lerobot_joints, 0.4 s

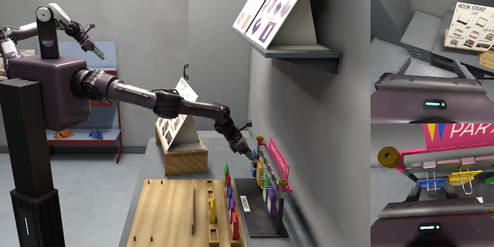R joints 29 82 -46 72 -41 -29 127, 480 -728 147, 33 -56 -76, -86 -50 -1, 57. L joints 143 59 -121 97 -54 31 97, 587 220 510, 48 -50 -72, -72 -69 0, 110. Torso joints 850. Base. Camera -929 -1208 827, 81 48 -33, 51 -86 0
{"right_j1.pos": 28.9, "right_j2.pos": 82.0, "right_j3.pos": -45.6, "right_j4.pos": 71.5, "right_j5.pos": -40.5, "right_j6.pos": -28.9, "right_j7.pos": 127.3, "right_grip.pos": 52, "left_j1.pos": 143.4, "left_j2.pos": 58.6, "left_j3.pos": -121.4, "left_j4.pos": 96.8, "left_j5.pos": -53.6, "left_j6.pos": 31.3, "left_j7.pos": 96.9, "left_grip.pos": 100, "t1.pos": 850.4, "forward.pos": 0.0, "left.pos": 0.0, "turn_left.pos": 0.0}

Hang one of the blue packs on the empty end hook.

{"right_j1.pos": 30.0, "right_j2.pos": 80.2, "right_j3.pos": -45.3, "right_j4.pos": 68.2, "right_j5.pos": -40.0, "right_j6.pos": -28.5, "right_j7.pos": 124.5, "right_grip.pos": 49, "left_j1.pos": 143.4, "left_j2.pos": 58.6, "left_j3.pos": -121.4, "left_j4.pos": 96.8, "left_j5.pos": -53.6, "left_j6.pos": 31.3, "left_j7.pos": 96.9, "left_grip.pos": 100, "t1.pos": 850.4, "forward.pos": 0.1, "left.pos": 0.1, "turn_left.pos": 0.0}
